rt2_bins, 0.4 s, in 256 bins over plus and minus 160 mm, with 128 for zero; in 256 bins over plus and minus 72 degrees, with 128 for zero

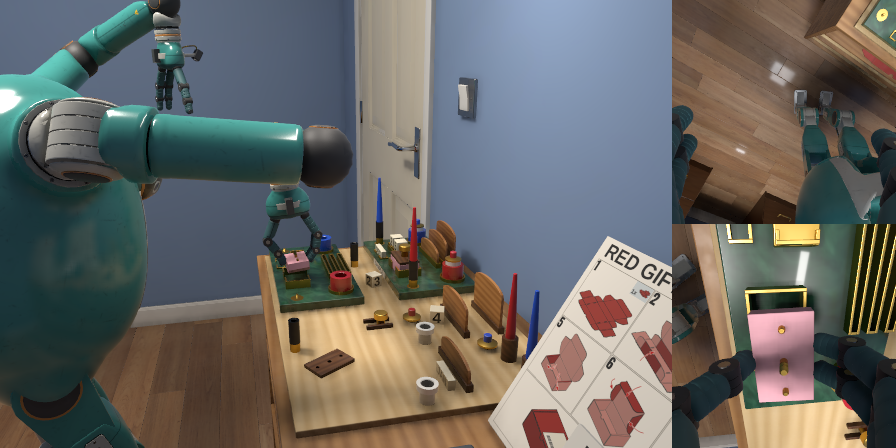R 417 -147 92, 6 -9 -99, 89 -45 9, 39, tips 0 -29 145, 12 28 147, -12 28 146. L 358 254 383, 0 -1 -100, 0 -100 1, 126, tips 0 75 145, 12 -74 147, -12 -74 147. Base. Camera -181 -1047 507, 59 75 -31, 78 -62 -3

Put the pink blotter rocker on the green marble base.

0 129 131 124 128 128 127 205 128 128 128 128 128 128 128 128 128 128 128 128 128 128 128 0 128 128 128 128 128 128 128 128 128 128 128 128
